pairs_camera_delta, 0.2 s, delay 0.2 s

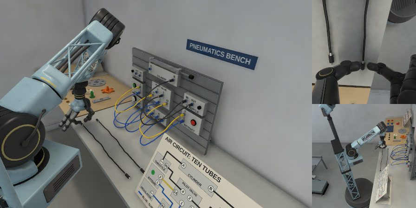R -471 117 1250, -8 88 46, -73 26 -64, 15, tips 0 -20 158, 30 125 157, 0 18 160, -30 122 159. Base. Camera 769, 5 -87 -49

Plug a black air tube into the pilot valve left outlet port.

position x=+3 y=+28 z=+10 rotation rx=+0.1 ry=+0.0 rz=+0.0 grip=-1 thumb thumb_x=+0 thumb_y=+0 thumb_z=-1 index index_x=+0 index_y=+0 index_z=+0 middle middle_x=+0 middle_y=+0 middle_z=+0 ring ring_x=+0 ring_y=+3 ring_z=-3 | base forward=+0 left=+0 turn_left=+0.0
